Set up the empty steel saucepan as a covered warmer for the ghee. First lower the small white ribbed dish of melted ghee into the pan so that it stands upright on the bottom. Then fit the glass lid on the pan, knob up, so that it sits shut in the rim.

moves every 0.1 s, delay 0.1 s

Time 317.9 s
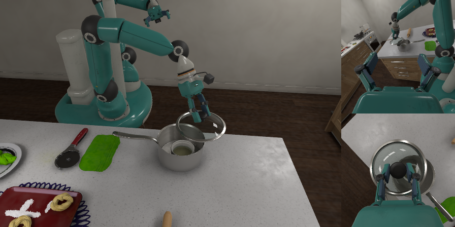C536 R526620416536585462428500430039e436558453 L487576551517510402406532487096e405562608

R469505493
R481512496
R490515498
R496512499
R499506500
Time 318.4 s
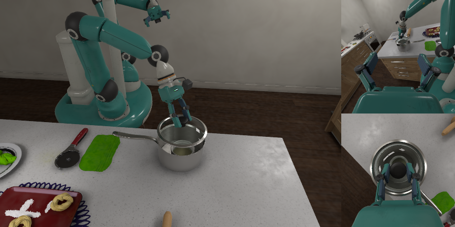C536 R511624413536585462428500431039e424556456 L487576551517510402406532487096e405562608

hold
hold
hold
R500503500
R500509500
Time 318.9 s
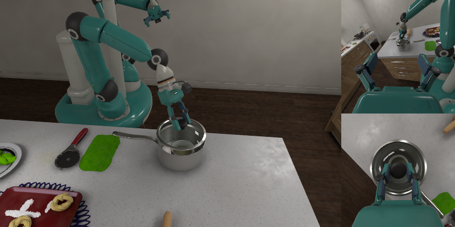C536 R511626413536585462428499431039e425556456 L487576551517510402406532487096e405562608

R499510500
R499508501
R499506501
R499506501
R500503500
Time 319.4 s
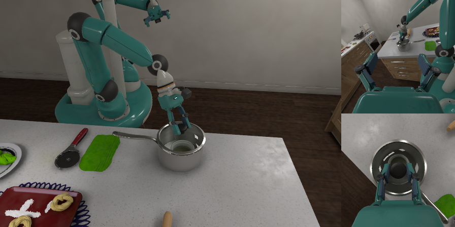C536 R511632413536585462428499431039e426556455 L487576551517510402406532487096e405562608

hold
hold
R500500500500500500520
hold
hold
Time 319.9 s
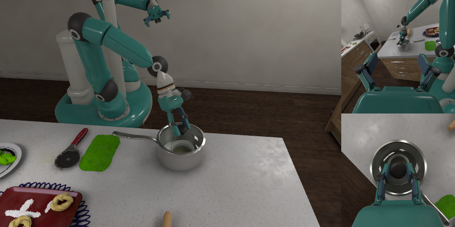C536 R511633413536585462428499431040e427556455 L487576551517510402406532487096e405562608

hold
hold
hold
R498495502500500500536
R495487505
